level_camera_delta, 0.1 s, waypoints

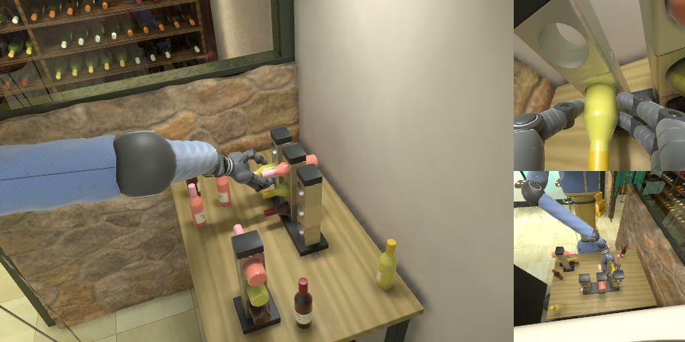R -34 847 1094, 65 55 53, 27 49 -83, 44, tips 0 -33 177, 15 33 178, -15 34 178. Base. Camera 1010, -5 61 79, 100 8 0

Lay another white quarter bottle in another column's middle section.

R500501500500500499504t500498500i500503500m500501500 B500500500
